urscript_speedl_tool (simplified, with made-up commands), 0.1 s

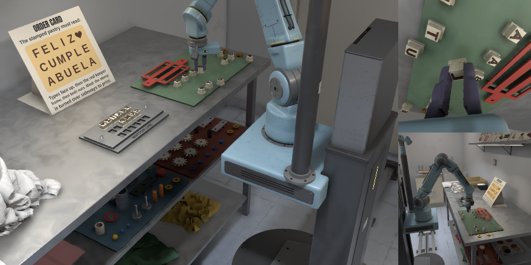R -15 814 1684, 0 100 0, -99 0 -12, 17. Base. Camera 1739, -1 55 84, 100 1 0

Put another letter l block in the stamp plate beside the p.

speedl(in_tool([0.182, 0.180, 0.002, 0.02, -0.03, 0.43]), a=5)
rq_move(220)
set_base([0.000, 0.000, 0.00])
